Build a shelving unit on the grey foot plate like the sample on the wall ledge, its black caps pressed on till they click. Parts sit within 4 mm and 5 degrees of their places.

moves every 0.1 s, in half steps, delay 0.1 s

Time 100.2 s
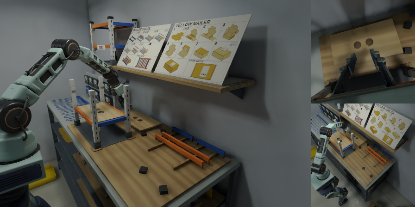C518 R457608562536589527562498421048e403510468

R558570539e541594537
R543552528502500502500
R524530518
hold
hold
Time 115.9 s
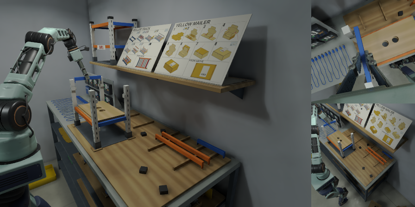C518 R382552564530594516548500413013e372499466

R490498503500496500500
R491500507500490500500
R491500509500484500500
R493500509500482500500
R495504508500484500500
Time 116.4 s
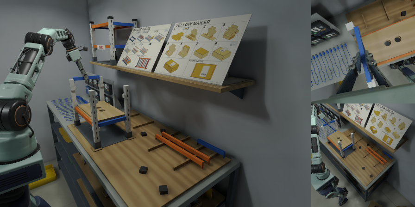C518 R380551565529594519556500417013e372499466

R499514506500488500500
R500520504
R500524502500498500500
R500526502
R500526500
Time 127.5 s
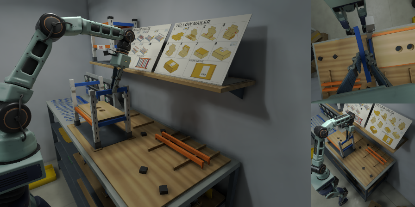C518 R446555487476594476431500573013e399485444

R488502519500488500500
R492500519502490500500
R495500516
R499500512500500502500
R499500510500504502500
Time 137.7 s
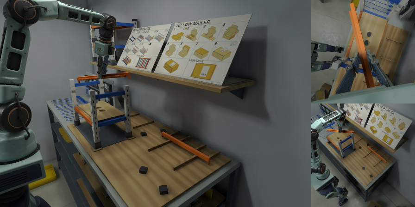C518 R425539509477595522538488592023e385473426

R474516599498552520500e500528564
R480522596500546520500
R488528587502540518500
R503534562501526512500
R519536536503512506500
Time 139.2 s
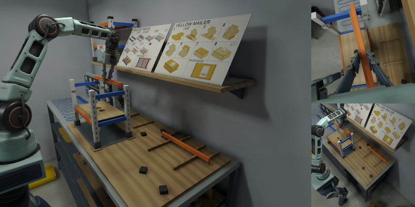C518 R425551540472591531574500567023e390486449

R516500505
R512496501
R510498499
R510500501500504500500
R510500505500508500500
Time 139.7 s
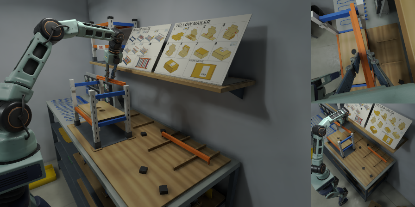C518 R429551541472591531575500566023e392488451

R511500509500510500500
R509502509502508500500
R505512508
R500520504500502500500
R498524502
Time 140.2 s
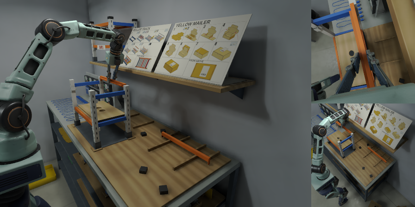C518 R430553543474591533579500562023e393488452

R498526500
R500526500
R500524500
R500520500
R500516500
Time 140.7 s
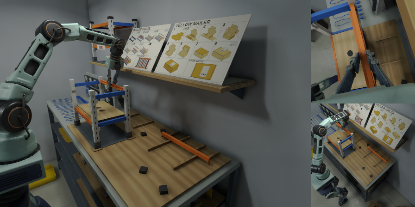C518 R430560543474591533579500561023e393489453

hold
R500502500
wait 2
R500502500500500500510
R500502500500500500506
hold
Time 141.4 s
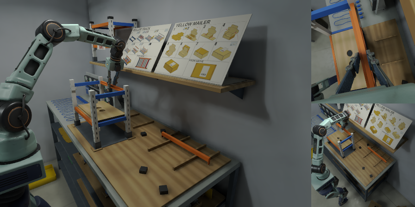C518 R430561543474591533579500561025e392489453

hold
R504488496500500500509
R511464485
R519454466500486498504
R523462446498460496500
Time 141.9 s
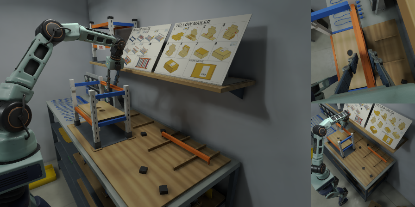C518 R432557541474591533578500562038e394488451

R526476431495440494500
R529482423495430492500
R531480417495428490500
R533478415495430490500
R535478415495432490500
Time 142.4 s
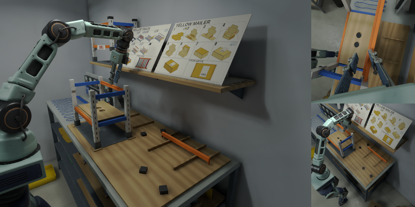C518 R440550521468594512531498595036e402489449

R539480412497432490500
R543488412495432490500
R547498414495434490500
R553512419493436489500e497492488
R557524419491436489500
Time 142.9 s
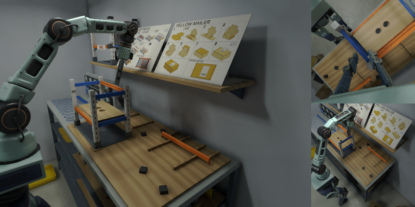C518 R451547497476597491469501595036e404487444

R560536427491438489500
R564544430491438489500
R567550440491440487500
R570558450491442485500
R571568462488444483500
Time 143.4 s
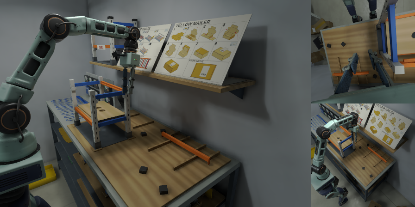C518 R469558478497597475423513562036e404484440

R572576474488448481500
R573582482490450479500
R571584488492452479500
R572582492494452480500
R574580498494454482500
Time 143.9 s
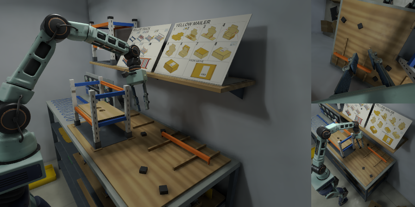C518 R488579472526592471407532518036e405486442

R578578499495456484500
R578574501497458486500
R579568503497462488500
R579564505495464490500
R579564509493464493500
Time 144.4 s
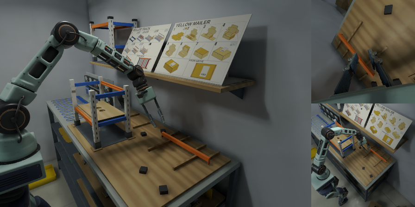C518 R509599471546587480412542480036e415494446

R579558511493466493500
R577552511494468495500
R579550513492470495500
R569544512492476495500
R555536511494480497500
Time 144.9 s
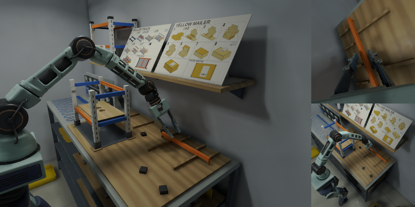C518 R528612474554584487423542453036e427505448

R537522509498486496500
hold
R502502502
hold
hold
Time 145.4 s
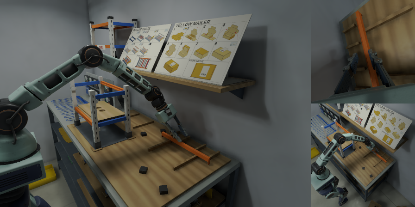C518 R537617475556582490429542444036e432512448

R502510502495500508500
R502520504489500515500
R504528504485500517500
R504526504485500517500
R504524504486500519500
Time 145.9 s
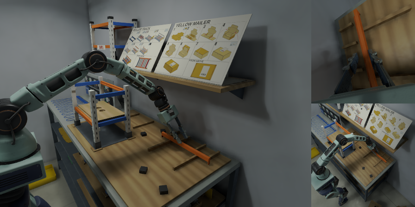C518 R537622476548586483425530441036e439521448

R504522502486500519500
R502522502486500519500
R502518502487500517500
R502510500493500509500
hold
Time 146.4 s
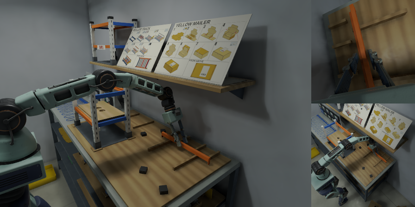C518 R538627477532590472422509439036e446540449

R500498500
R500500502500500500476
hold
hold
hold
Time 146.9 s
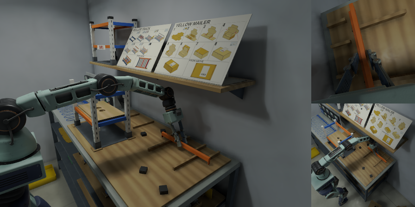C518 R538627477532590471422508438024e446541449

hold
hold
hold
hold
R483486491499502494500
R462474481499502490500
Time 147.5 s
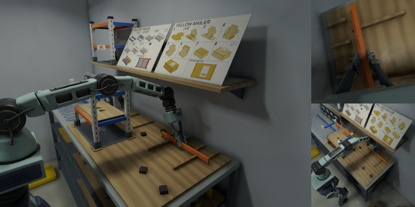C518 R538627477532590471422508438023e446541449

R439466471499502486500
R426468462497506484500
R418462461497506486500
R414436463501504492500e419396491
R417408467506500501500e424392462
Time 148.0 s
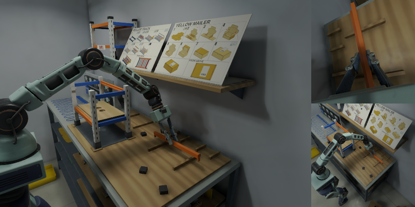C518 R520618468544585470422520441023e425506450

R425390474511498509500
R436382481511498515500
R440382485512496517500
R441380487512496517500
R436378485511496515500
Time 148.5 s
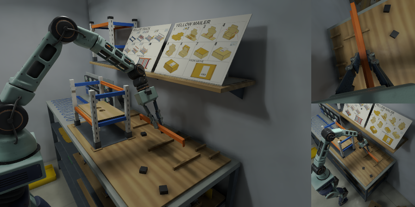C518 R501587462537591481422520441023e409482429

R435380490511494515500
R427386496509494515500
R416392507507498513500
R403402518503500510500
R392416529499500506500
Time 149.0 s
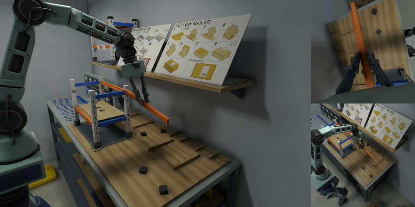C518 R481557461527596491421517440023e392471414

R383434540494502503500
R378452551490504501500
R376470557486504497500
R377482563484506495500
R381488563484506495500
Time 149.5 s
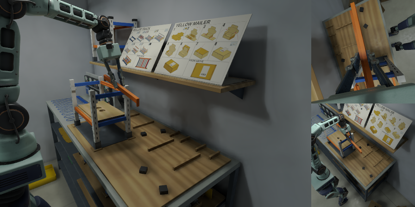C518 R450543473529594483420514442023e383470412

R381492565484506497500
R377494565484506497500
R379496565486504497500
R379500565490500499500
R377504567494498503500
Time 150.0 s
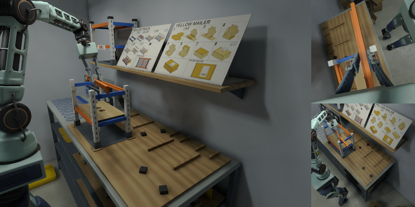C518 R417541490532589468417510445023e383473428

R379510565496496504500
R377518561499496506500
R384530554501494506500
R408540546503494506500
R459546536
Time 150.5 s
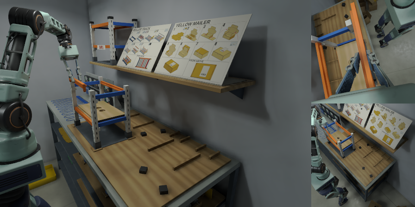C518 R385547507531590468420506441023e378481444

R500540524
R511524513
hold
hold
hold
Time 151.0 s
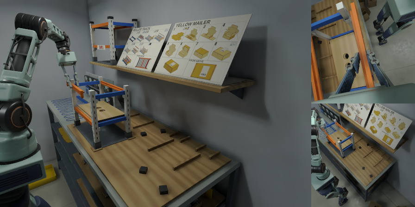C518 R383553511530590469420506441023e378483447

R506500503
R511502507500502500500
R515504511500506500500
R517502513500506500500
R513500515500504500500
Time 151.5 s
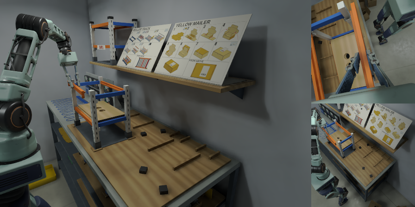C518 R385554512529590468419506442023e379484448

R509500515
R505498512
R503498510500498500500
R505500510500494500500
R507500509500492500500
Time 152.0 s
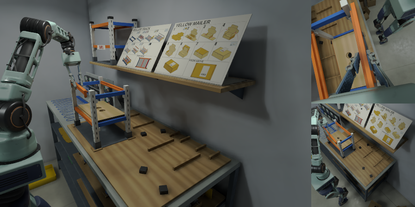C518 R387554516529590468418506443023e380486452

R509500507502492500500
R510502505502494500500
R508504503500496500500
R506508501500496500500
R502512500
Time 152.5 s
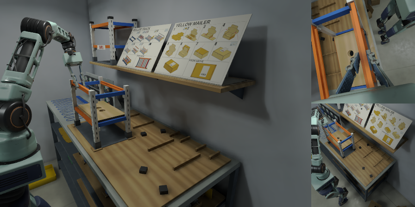C518 R390555518530590470422506438023e380486452

R500514498
R500518498
R500518500
R500514500
R500510500
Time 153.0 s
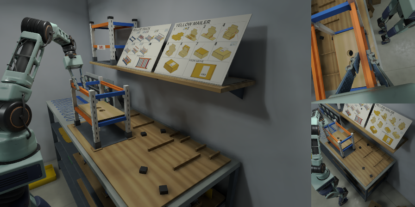C518 R390560518531590470422506437023e380486452

R500506500
hold
R500500500500500500500
hold
R500502500500500500510
R500502500500500500505
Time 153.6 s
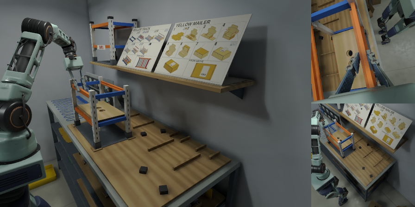C518 R390561518531590470422506437023e381487452

hold
R500500500
R498496500500500500509
R493476507
R489458517500496502520
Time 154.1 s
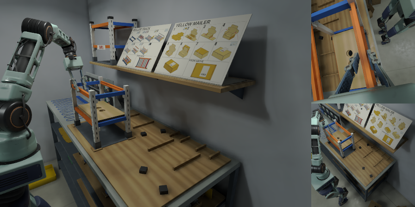C518 R390560518531590470422506437030e380487452

R503454532501476506500
R524464542501454512500
R544492542501438516500
R551522538502432518500
R549544530502432520500
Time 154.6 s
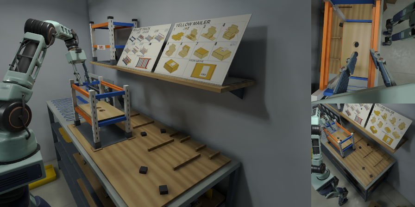C518 R396554528530594484455499411048e385487452

R544558524502430522500
R536566517502434522500
R531572511502434522500
R529576506502434520500
R526576500502436520500
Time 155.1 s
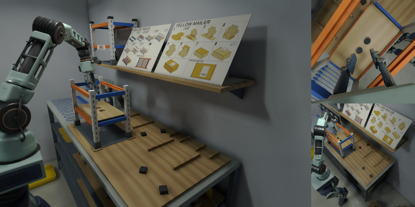C518 R406573532515599499518496402048e398486447

R524568498500440518500
R524562496497444516500
R518548496497456512500
R512534497497468508500
R506518497498482504500
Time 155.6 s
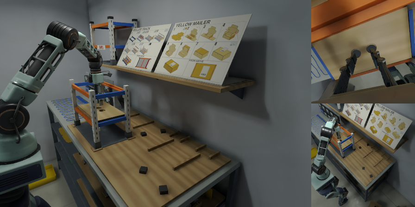C518 R411588531501600500560499420048e409492447

hold
hold
R500500500
R500504500
R500516500
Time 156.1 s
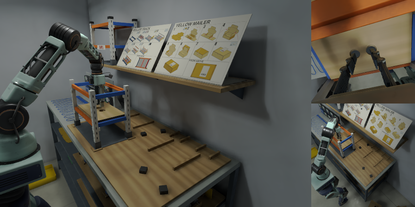C518 R412589531501600500562500422048e410492447

R498530500
R498538502
R500534502
R500520500
hold
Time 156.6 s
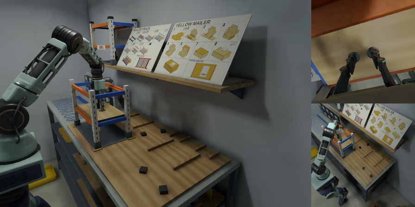C518 R411597532501600500562500422048e411495450

hold
R500500500500500500463
hold
hold
hold
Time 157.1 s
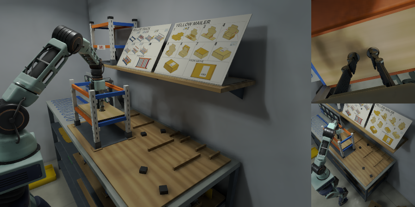C518 R411597531501600500562500422028e411495450

hold
hold
hold
hold
R500482500507500491500
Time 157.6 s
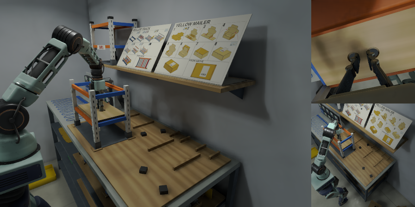C518 R411597531501600500562500422023e411495450

R498466498515500483500
R493456493518500476500
R491454493520500472500
R491460493522500472500
R487464491524500472500
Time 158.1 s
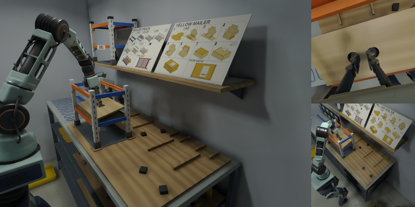C518 R410587530522596518562500422023e398482439

R487464489521500470500
R487460491521500470500
R487450491518500474500
R489438491516500481500
R495432494511500485500
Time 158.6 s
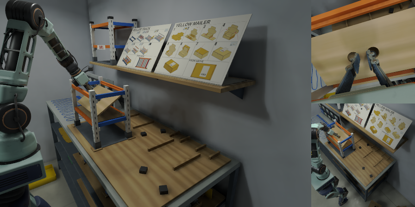C518 R407575528544582535562500422023e384474427

R502430498507502489500
R509432507500500500500
R517432515493500509500
R524438518485500517500
R521450516484500521500
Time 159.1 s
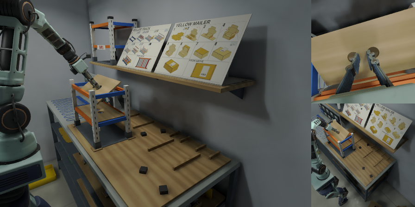C518 R410557530542585532562499421023e384472424

R515458513482500526500
R506470505480500528500
R500480500482500524500
R496488496486500519500
R496492496493500511500
